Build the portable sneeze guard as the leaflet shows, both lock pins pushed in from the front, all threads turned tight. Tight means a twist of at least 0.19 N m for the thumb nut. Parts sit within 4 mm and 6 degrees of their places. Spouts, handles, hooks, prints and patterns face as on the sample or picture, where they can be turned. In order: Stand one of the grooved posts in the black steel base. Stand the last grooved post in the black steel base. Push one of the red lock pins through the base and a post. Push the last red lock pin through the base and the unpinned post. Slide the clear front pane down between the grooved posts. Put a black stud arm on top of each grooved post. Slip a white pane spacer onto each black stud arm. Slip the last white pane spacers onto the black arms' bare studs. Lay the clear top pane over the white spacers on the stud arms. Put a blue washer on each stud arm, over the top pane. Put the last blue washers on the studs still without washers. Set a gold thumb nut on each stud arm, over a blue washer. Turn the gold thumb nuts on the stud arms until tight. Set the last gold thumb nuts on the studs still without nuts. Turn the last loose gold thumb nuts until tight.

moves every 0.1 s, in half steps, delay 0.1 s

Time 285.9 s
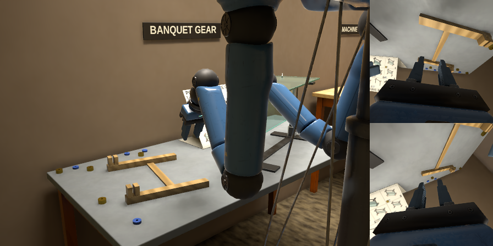C514 R531579559433570525439467428030e618581497 L503581524480586547411503455036e534583440

B501500502
B503498510
B506497521
B510495532
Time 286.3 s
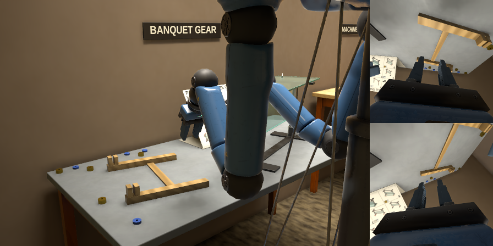C514 R529579558432570524440467427030e618581498 L501581523479586546412503453036e534583440

B513494541
B516492550
B519492558
B521491565
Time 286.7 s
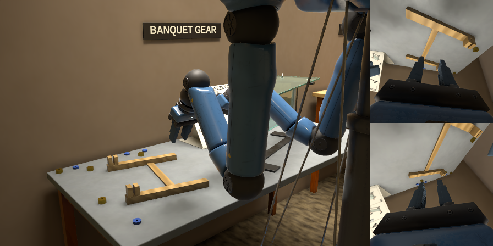C514 R516579556430570516449467421030e611581506 L493581518474586543417503444036e534583438

B522490571
B523490575
B524490576
B524489577
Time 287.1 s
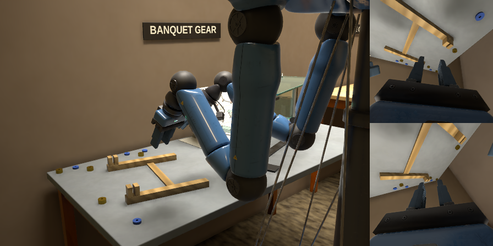C514 R490579547428570498470467411030e595581520 L476581503464586536434503425036e536583437

B524489577
B523490574
B522491570
B520491565
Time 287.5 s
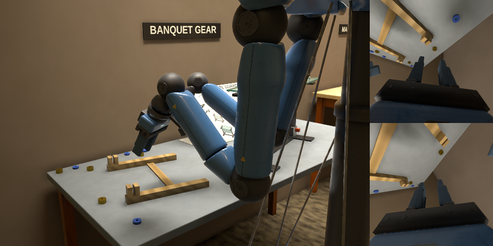C514 R467579532431570482491467406030e576581530 L464581486457586526453503412036e537583435

B518492558
B516493550
B513494541
B509495531
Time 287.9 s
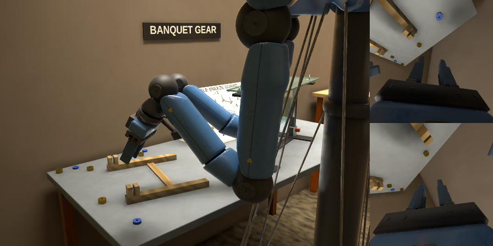C514 R453579517435570470508467406030e560581534 L458581472453586519468503405036e539583435

B506497520
B503498510
R502498498
hold
